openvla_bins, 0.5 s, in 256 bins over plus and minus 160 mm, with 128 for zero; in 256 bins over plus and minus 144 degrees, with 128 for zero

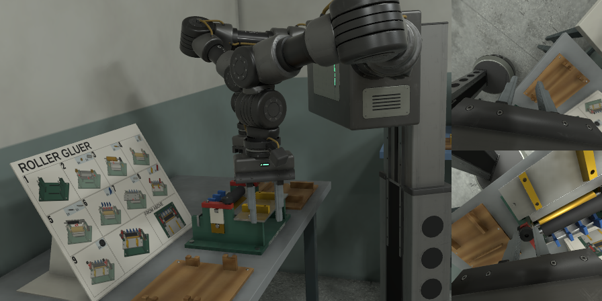R 77 69 1495, 7 97 21, -63 21 -75, 25. L 78 125 1002, 7 98 21, -100 7 -3, 38. Base. Camera 527, -7 -97 -21

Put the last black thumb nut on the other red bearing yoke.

127 127 128 131 172 138 35 128 128 128 128 128 128 88 128 128 128
